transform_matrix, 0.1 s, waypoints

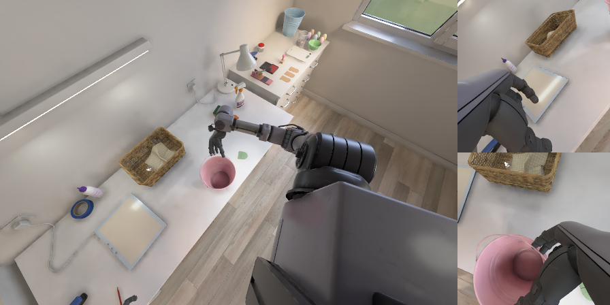R 361 -350 1010, -44 66 -61, 70 -17 -69, 90, tips 15 -6 124, 25 99 125, 5 100 125, -16 100 121, -39 97 106. L 381 320 1050, 0 0 -100, -82 57 0, 39, tips 15 -9 124, 24 -83 126, 5 -44 74, -11 -40 66, -27 -37 60. Base. Camera 182 -57 1759, 15 -39 -91, -93 -36 0
right matrix: 0.562 0.702 -0.438 0.361 0.729 -0.170 0.663 -0.350 0.391 -0.692 -0.607 1.010; gripper: 0.090; thumb: 0.015 -0.006 0.124; index: 0.025 0.099 0.125; middle: 0.005 0.100 0.125; ring: -0.016 0.100 0.121; little: -0.039 0.097 0.106
left matrix: -0.566 -0.824 -0.001 0.381 -0.824 0.566 -0.001 0.320 0.002 0.000 -1.000 1.050; gripper: 0.039; thumb: 0.015 -0.009 0.124; index: 0.024 -0.083 0.126; middle: 0.005 -0.044 0.074; ring: -0.011 -0.040 0.066; little: -0.027 -0.037 0.060
base: 0.000 0.000 0.000

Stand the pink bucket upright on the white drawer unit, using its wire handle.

right matrix: 0.529 0.730 -0.433 0.361 0.759 -0.179 0.625 -0.344 0.379 -0.659 -0.649 1.014; gripper: 0.088; index: 0.025 0.097 0.125; middle: 0.005 0.098 0.125; ring: -0.016 0.097 0.121; little: -0.039 0.098 0.106
left matrix: -0.570 -0.821 -0.001 0.380 -0.821 0.570 -0.005 0.320 0.005 -0.002 -1.000 1.050; gripper: 0.040; middle: 0.005 -0.043 0.074; ring: -0.012 -0.040 0.065; little: -0.027 -0.038 0.059
